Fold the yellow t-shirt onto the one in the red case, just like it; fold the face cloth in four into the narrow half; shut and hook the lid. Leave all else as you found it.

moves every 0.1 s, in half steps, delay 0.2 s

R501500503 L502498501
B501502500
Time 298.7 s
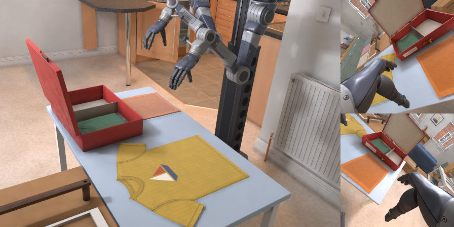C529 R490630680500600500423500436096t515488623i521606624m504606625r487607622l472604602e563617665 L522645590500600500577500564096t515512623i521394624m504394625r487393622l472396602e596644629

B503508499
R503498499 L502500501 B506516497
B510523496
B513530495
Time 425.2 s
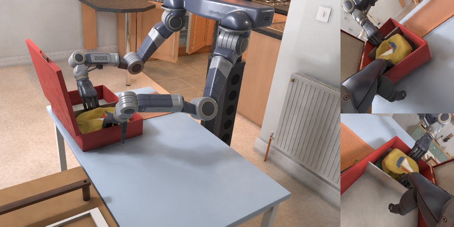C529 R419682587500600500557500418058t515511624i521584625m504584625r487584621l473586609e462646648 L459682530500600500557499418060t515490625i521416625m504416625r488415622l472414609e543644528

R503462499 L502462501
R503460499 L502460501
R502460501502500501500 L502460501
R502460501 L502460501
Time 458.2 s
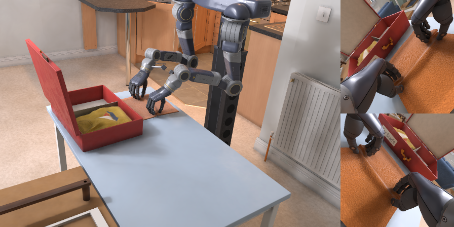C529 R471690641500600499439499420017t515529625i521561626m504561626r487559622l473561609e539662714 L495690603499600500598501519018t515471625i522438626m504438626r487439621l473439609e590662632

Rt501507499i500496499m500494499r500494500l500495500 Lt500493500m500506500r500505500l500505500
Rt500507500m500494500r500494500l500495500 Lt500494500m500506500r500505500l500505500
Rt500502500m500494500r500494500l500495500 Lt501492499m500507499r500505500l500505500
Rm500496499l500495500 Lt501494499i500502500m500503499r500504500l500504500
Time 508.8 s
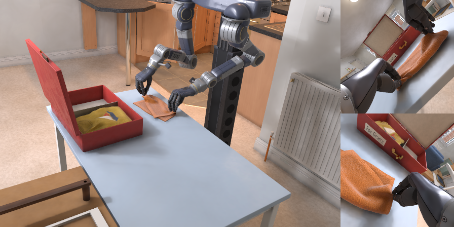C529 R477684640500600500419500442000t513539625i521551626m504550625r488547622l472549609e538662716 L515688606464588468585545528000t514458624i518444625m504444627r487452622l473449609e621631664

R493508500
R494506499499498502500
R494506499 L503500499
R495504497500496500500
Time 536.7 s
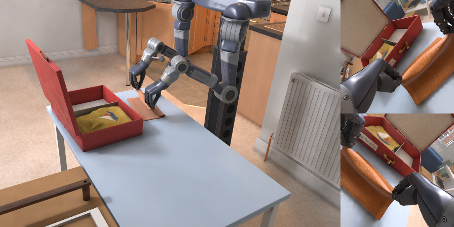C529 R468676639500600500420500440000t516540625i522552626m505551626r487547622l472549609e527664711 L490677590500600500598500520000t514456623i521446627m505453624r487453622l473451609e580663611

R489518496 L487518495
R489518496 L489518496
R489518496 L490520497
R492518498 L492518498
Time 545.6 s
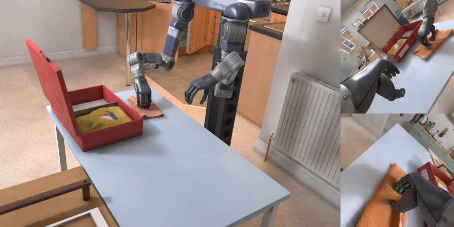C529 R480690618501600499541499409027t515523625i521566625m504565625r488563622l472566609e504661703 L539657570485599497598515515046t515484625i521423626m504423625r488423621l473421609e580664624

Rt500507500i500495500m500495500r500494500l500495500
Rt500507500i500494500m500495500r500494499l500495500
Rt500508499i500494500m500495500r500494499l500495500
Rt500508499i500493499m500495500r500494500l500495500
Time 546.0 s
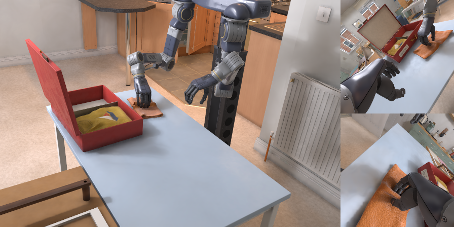C529 R480690618501600499541499409015t515529625i521560626m504559625r488555622l472559609e504661703 L539657570485599498598515515046t515484625i521423626m504423625r488423621l473421609e580664624

Ri500493499m500495500r500495500l500495500
R501502503t500503499i500493499m500495500r500495500l500495500
Ri500493499m500494499r500495499l500495500
R501504503i500493499m500494499l500495500
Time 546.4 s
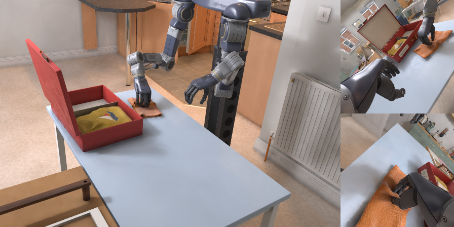C529 R480689618501600499541499409010t515531625i521556626m504555626r488550622l472554609e504661703 L539657570485599498598515515046t515484625i521423626m504423625r488423621l473421609e580664624

Ri500493498m500494499 L501498503
R501504503i500493498m500494499r500499500
Rt501515496i499493497m500497498
Rt503528491i498486495m501494496
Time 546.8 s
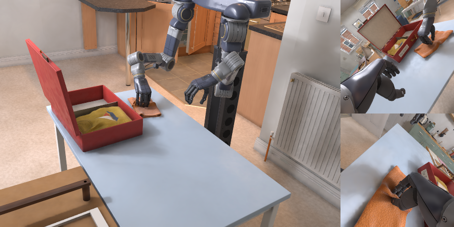C529 R480689618501600499541499409008t514528625i522552626m504551626r487547621l472549609e504661703 L539657570485599498598515515046t515484625i521423626m504423625r488423621l473421609e580664624

Rt505540483i497480491m501491494
Rt506538483i497479490
Rt506537483i497479490m501489494
Rt506537483i497478490
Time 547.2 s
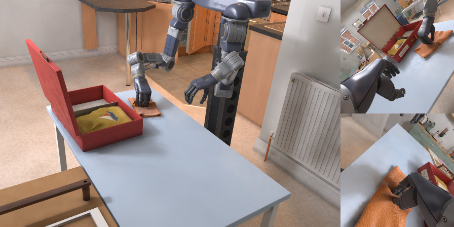C529 R480690618501600499541499409003t513533624i522551626m503552626r487547622l472549609e504661703 L539657570485599498598515515046t515484625i521423626m504423625r488423621l473421609e580664624

Rm502488495
Rm502488494
Rt507538482m502487494
Ri498477489
hold
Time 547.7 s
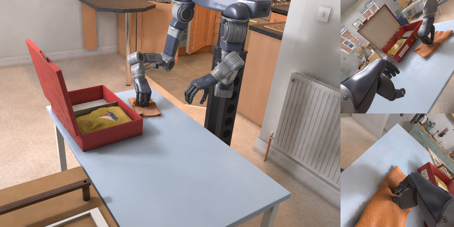C529 R481689618501600499541499409003t512533624i521551626m502551626r487547622l472549609e504661703 L539657570485599498598515515046t515484625i521423626m504423625r488423621l473421609e580664624

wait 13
R499502502
hold
hold
R499496502
R499492502
R499486502
R502476501
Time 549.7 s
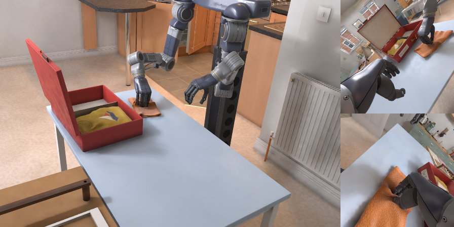C529 R480689618501600500541499409003t512533624i521551626m501551626r487547622l472549609e504661703 L538657570485599498598515515046t515484625i521423626m504423625r488423621l473421609e580664624

R503466502
R502460501499502502500
R501456503
R501452503500502500500
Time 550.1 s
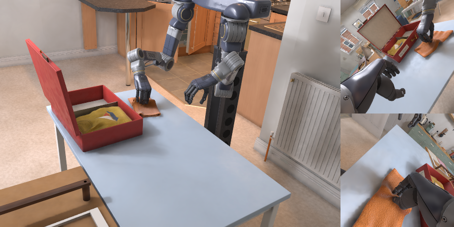C529 R480682618500600499540499408003t512533624i521551626m501551626r487547622l472549609e502660702 L538657570485599498598515515046t515484625i521423626m504423625r488423621l473421609e580664624

R500450504501506498500
R499450506500508500500
R499450506500508500500
R498452508502510501500
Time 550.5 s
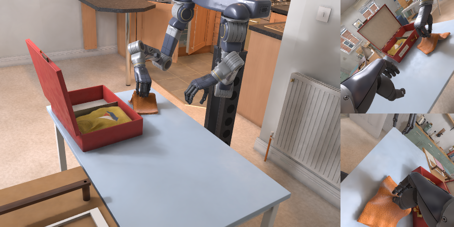C529 R480671618500600499536499407003t512533624i521551626m501551626r487547622l472549609e498659700 L538657570485599498598515515046t515484625i521423626m504423625r488423621l473421609e580664624

R497456510502514501500
R497458510500516500500
R497464510500514500500
R497472510500512500500
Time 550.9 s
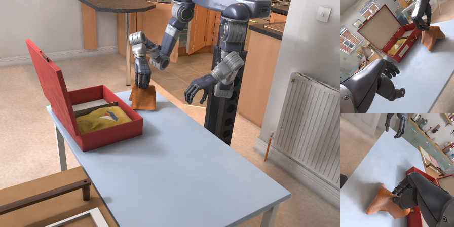C529 R479662620500600500528500404003t511533624i521551626m501551626r487547622l472549609e495657698 L538657570485599498598515515046t515484625i521423626m504423625r488423621l473421609e580664624

R499478506500510500500
R500486504502506501500
hold
R501498503500502500500
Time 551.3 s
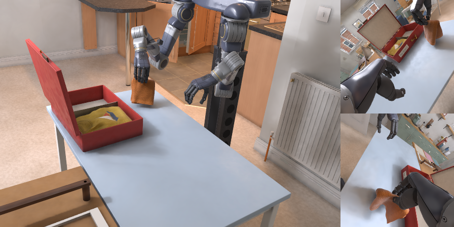C529 R479657621500600500520500402002t511533624i521551626m501551626r487547622l472549609e493657697 L538657570485599498598515515046t515484625i521423626m504423625r488423621l473421609e580664624

hold
hold
hold
hold
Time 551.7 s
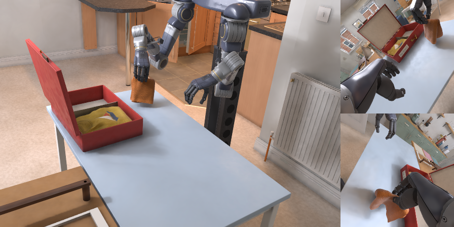C529 R478656622500600500519500402002t511533624i521551626m501551626r487547622l472549609e493657697 L538657570485599498598515515046t515484625i521423626m504423625r488423621l473421609e580664624

hold
hold
hold
hold
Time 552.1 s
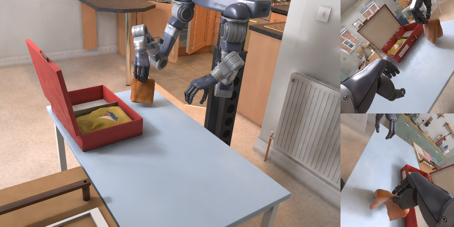C529 R478656622500600500519501402002t511533624i521551626m501551626r487547622l472549609e493657697 L538657570485599498598515515046t515484625i521423626m504423625r488423621l473421609e580664624

hold
hold
hold
hold
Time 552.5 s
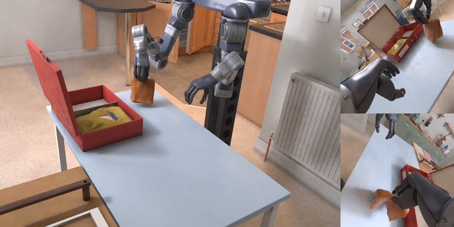C529 R478656622500600500519501402002t511533624i521551626m501551626r487547622l472549609e493657697 L538657570485599498598515515046t515484625i521423626m504423625r488423621l473421609e580664624

hold
hold
hold
hold
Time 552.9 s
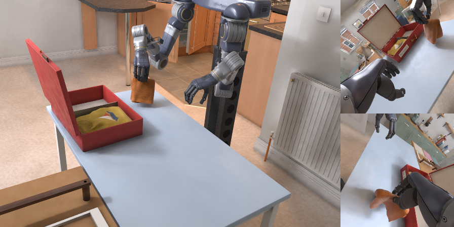C529 R478656622500600500519501402002t511533624i521551626m501551626r487547622l472549609e493657697 L538657570485599498598515515046t515484625i521423626m504423625r488423621l473421609e580664624

hold
hold
hold
hold
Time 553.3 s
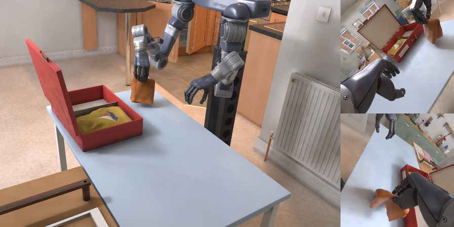C529 R478656622500600500519501402002t511533624i521551626m501551626r487547622l472549609e493657697 L538657570485599498598515515046t515484625i521423626m504423625r488423621l473421609e580664624

hold
hold
hold
hold
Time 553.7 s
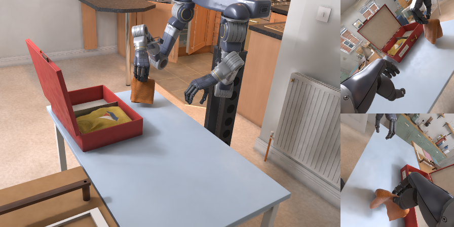C529 R478656622500600500519501402002t511533624i521551626m501551626r487547622l472549609e493657697 L538657570485599498598515515046t515484625i521423626m504423625r488423621l473421609e580664624

hold
hold
hold
hold
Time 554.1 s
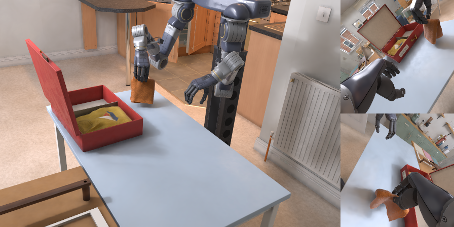C529 R478656622500600500519501402002t511533624i521551626m501551626r487547622l472549609e493657697 L538657570485599498598515515046t515484625i521423626m504423625r488423621l473421609e580664624

R502496501
R498484499499508502500
R495470497496514502500
R492466498496516502500
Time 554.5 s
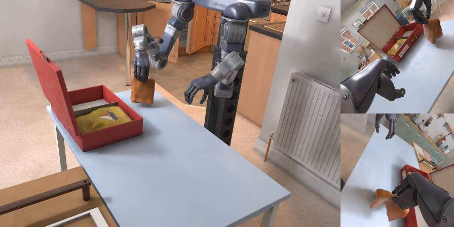C529 R478655621499600500517500401002t511533624i521550626m501551626r487547622l472549609e493656697 L538657570485599498598515515046t515484625i521423626m504423625r488423621l473421609e580664624

R489466498499518502500
R488468497499518502500m504487493
R484468495497518501500
R484472495497518501500
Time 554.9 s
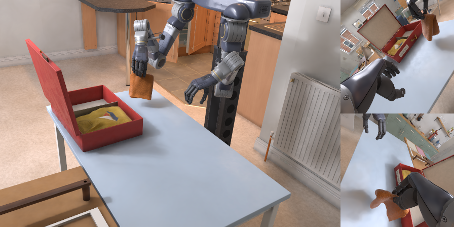C529 R475647620498600498502498400002t510533624i521550626m501551627r487548622l472549609e489654694 L538657570485599498598515515046t515484625i521423626m504423625r488423621l473421609e580664624

R481474496498518503500
R480476495498518503500
R480478495496518502500
R479480497497516501500
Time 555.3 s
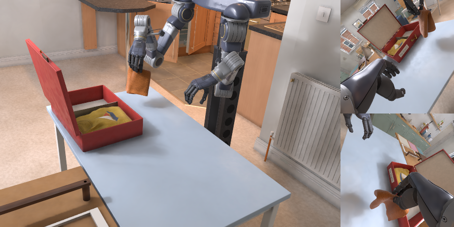C529 R470641619496600497488497401002t510533624i521550626m501552627r487548622l472549609e486652692 L538657570485599498598515515046t515484625i521423626m504423625r488423621l473421609e580664624

R477482496499518502500
R474486494498520503500
R471488494496522502500
R465488496496524500500
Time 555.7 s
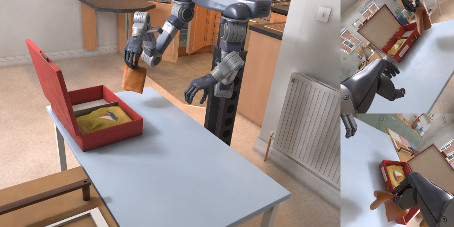C529 R465638617494600496476495403002t509533624i521550625m501552627r487548622l472549609e484649689 L538657570485599498598515515046t515484625i521423626m504423625r488423621l473421609e580664624

R458488496497524501500
R454488496496524502500
R454490496496524502500
R451490496496524502500
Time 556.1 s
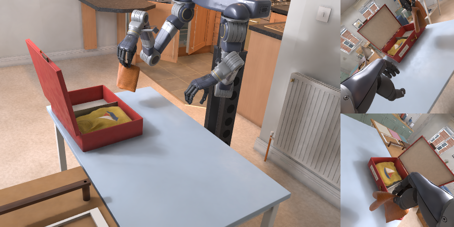C529 R455636616493600494457492410002t509533624i521549625m501552627r487548622l472549609e481647688 L538657570485599498598515515046t515484625i521423626m504423625r488423621l473421609e580664624

R450490494496524502500
R452494495497524501500t511539483
R455494494496524502500
R458494492495524501500
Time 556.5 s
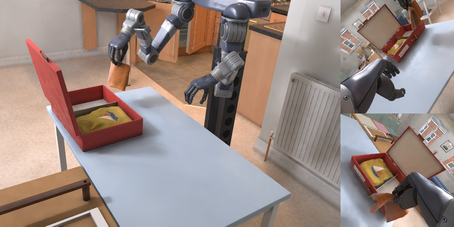C529 R443634614491599494441490420002t508534624i521549625m501552627r487549622l472549609e479645686 L538657570485599498598515515046t515484625i521423626m504423625r488423621l473421609e580664624

R462496489496522500500t511539482m504485492
R464498486497516501500
R465500484499512502500e485484494
R464502483500512500500
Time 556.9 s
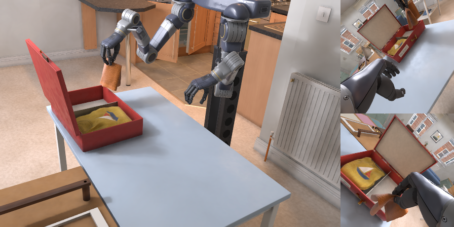C529 R436634611491599493431488429002t509534624i521549625m506554628r487549622l472549609e477643684 L538657570485599497598515515046t515484625i521423626m504423625r488423621l473421609e580664624

R464504483500510500500
R465506481498510499500
R466506482498510499500
R471506485498510499500
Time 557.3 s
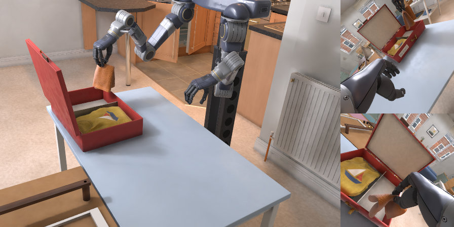C529 R427635607491599493425489435001t509535624i521548625m507554628r487548622l472549609e474639681 L538657570485599497598515515046t515484625i521423626m504423625r488423621l473421609e580664624

R478510487500510500500
R483510490500510500500
R489510496498510499500
R496514500499506497500
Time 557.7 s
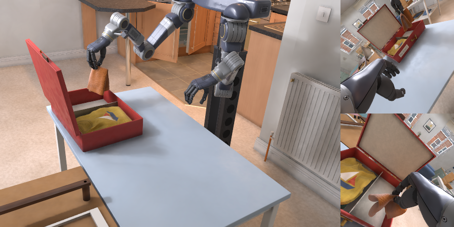C529 R421638604491599494419489442001t508535624i521548625m507554628r487548622l472549609e473636679 L538657570485599498598515515046t515484625i521423626m504423625r488423621l473421609e580664624

R502518501
R502520501501500498500
R502524501502500497500
R502528501
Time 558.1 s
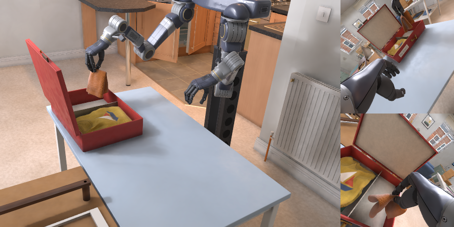C529 R421642603493600495418491443001t508535624i521548625m507554628r487548622l472549609e474637679 L539657570485599498598515515046t515484625i521423626m504423625r488423621l473421609e580664624

R501528503501500498500
R501526503502500497500
R501522503
R503518502501500498500
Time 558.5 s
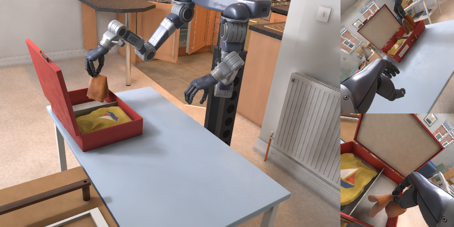C529 R421648603496600496418494443001t508535624i521548625m507554628r487548622l472549609e476639680 L538657570485599498598515515046t515484625i521423626m504423625r488423621l473421609e580664624

R505518503504500498500
R509516505
R511514509501500498500
R512514512502500497500
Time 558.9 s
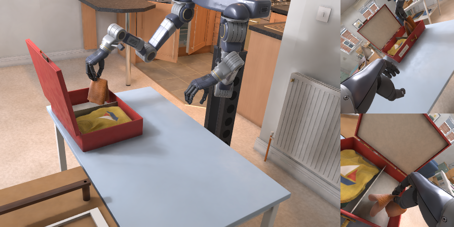C529 R422652604497600498418496443001t508535624i521548625m507554628r487548622l472549609e477641680 L538657570485599498598515515046t515484625i521423626m504423625r488423621l473421609e580664624

R514512511
R516512512502500497500
R516510512
R511504509
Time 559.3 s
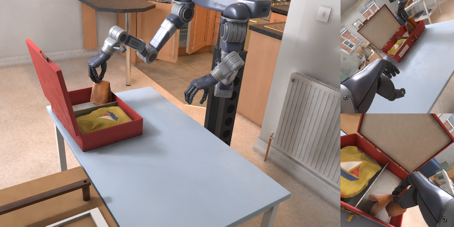C529 R425656606499600500418499443001t508535624i521548625m507554628r487548622l472549609e479643682 L538657570485599498598515515046t515484625i521423626m504423625r488423621l473421609e580664624

hold
R502498501
hold
hold
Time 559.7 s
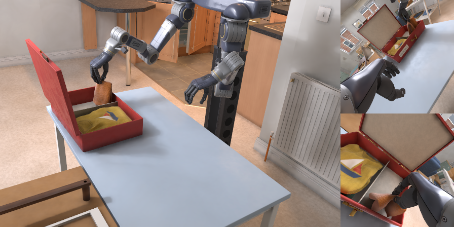C529 R426656607499600500418499443001t508535624i521548625m507554628r487548622l472549609e479644683 L538657570485599498598515515046t515484625i521423626m504423625r488423621l473421609e580664624

hold
hold
hold
hold
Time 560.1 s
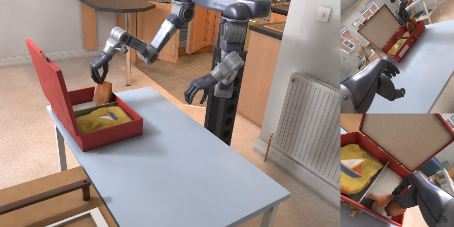C529 R426656607499600500418499443001t508535624i521548625m507554628r487548622l472549609e479644683 L538657570485599498598515515046t515484625i521423626m504423625r488423621l473421609e580664624

hold
hold
hold
hold
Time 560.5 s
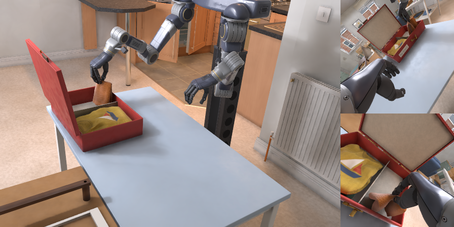C529 R426656607499600500418499443001t508535624i521548625m507554628r487548622l472549609e479644683 L538657570485599498598515515046t515484625i521423626m504423625r488423621l473421609e580664624

hold
hold
hold
hold
hold
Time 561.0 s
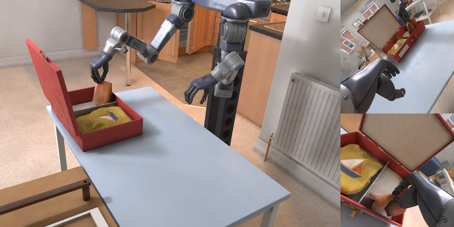C529 R426656607499600500418499443001t508535624i521548625m507554628r487548622l472549609e479644683 L538657570485599498598515515046t515484625i521423626m504423625r488423621l473421609e580664624

hold
hold
hold
R497506498
R491512495
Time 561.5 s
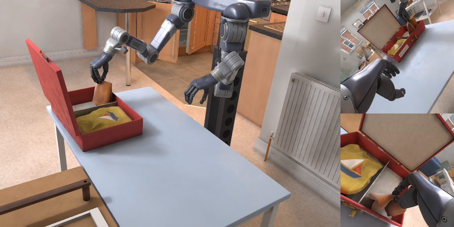C529 R426656607499600500418499443001t508535624i521548625m507554628r487548622l472549609e479644683 L538657570485599498598515515046t515484625i521423626m504423625r488423621l473421609e580664624

R490514494501498498500
R490512494
R488512493
R486510492
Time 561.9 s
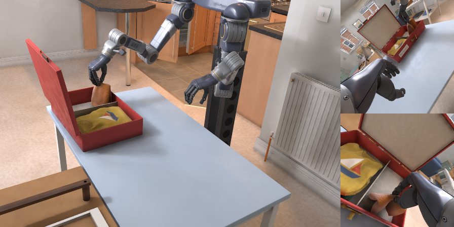C529 R423660605500600500418500442001t508535624i521548625m507554628r487548622l472549609e479643682 L538657570485599498598515515046t515484625i521423626m504423625r488423621l473421609e580664624

R485510491
R485508491
R483508490
R481508489
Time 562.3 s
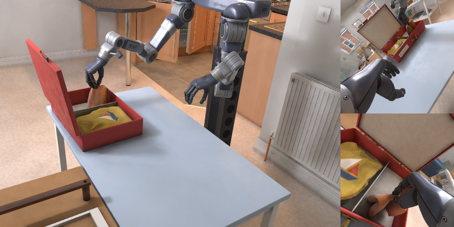C529 R419662603500600500418500442001t508535624i521547625m507554628r487548622l472549609e478641680 L538657570485599498598515515046t515484625i521423626m504423625r488423621l473421609e580664624

R481506489
R482506487
R482508487
R482508487
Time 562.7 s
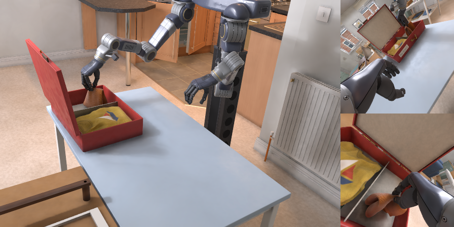C529 R415664600500600500418501442001t508535624i521547625m507554628r487548622l472549609e476638678 L538657570485599498598515515046t515484625i521423626m504423625r488423621l473421609e580664624

R483510490499500502500
R483512490498500503500
R483514490
R484514488498500503500
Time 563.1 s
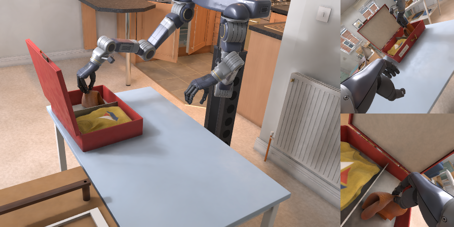C529 R411667597499600500418499442001t508535624i521548625m507554628r487548622l472549609e475636676 L538657570485599498598515515046t515484625i521423626m504423625r488423621l473421609e580664624

R484516488496500502500
R483518490496500502500
R485516491498500503500
R486516492498500503500
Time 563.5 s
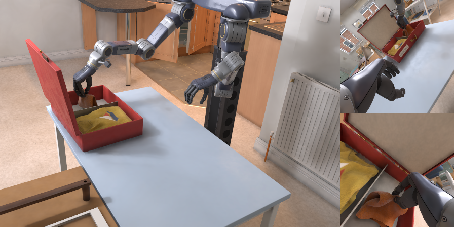C529 R407671594498600498418497442001t508535624i521548625m507554628r487548622l472549609e474634674 L538657570485599498598515515046t515484625i521423626m504423625r488423621l473421609e580664624

R486516492498500503500
R486516492497500505500
R489516491497500505500
R489518491497500505500
